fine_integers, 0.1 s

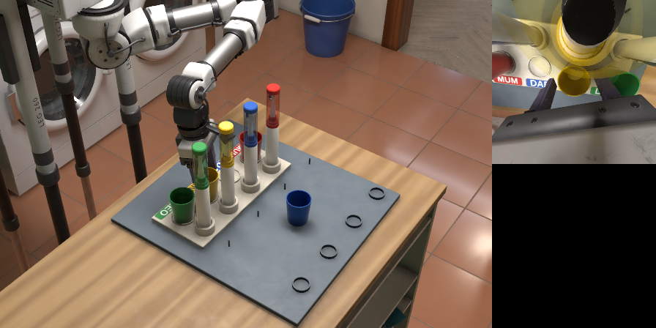R 579 -63 89, 14 5 -99, 33 -94 0, 69. Base. Camera 1347 -956 1151, -45 61 -66, 81 59 -1
57935,-6343,8876,-30647,-5172,-2362,6905,0,0,0

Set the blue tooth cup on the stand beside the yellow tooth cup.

57936,-6344,10577,-30631,-5182,-2353,6905,-14,15,1
